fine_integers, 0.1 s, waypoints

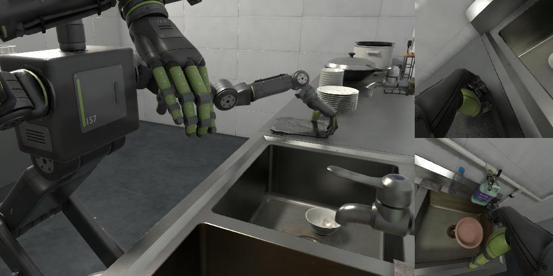R 460 -208 1109, 0 0 -100, 91 -42 0, 96, tips 15 -12 123, 21 106 124, 4 106 125, -13 107 122, -28 104 102. L 553 645 817, 2 1 -100, -100 -10 -2, 18, tips 15 -31 124, 21 -64 125, 4 -64 125, -12 -63 122, -28 -65 109. Camera 702 -600 1248, -43 83 -35, 89 45 -1
45979,-20757,110878,-26505,-16853,-47,9600,1495,-1202,12307,2111,10564,12424,395,10632,12533,-1254,10667,12163,-2815,10435,10223,55286,64490,81716,-23125,20983,-112,1825,1476,-3088,12444,2088,-6417,12517,412,-6409,12507,-1241,-6294,12156,-2768,-6512,10920

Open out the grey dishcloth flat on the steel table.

45925,-20748,110905,-26479,-16868,-62,9600,1492,-1200,12307,2112,10562,12425,393,10631,12533,-1256,10666,12164,-2816,10434,10224,54466,64371,81513,-23168,20934,-146,295,1468,-3917,12425,2088,-5631,12529,412,-5515,12518,-1242,-5337,12160,-2779,-5550,10922
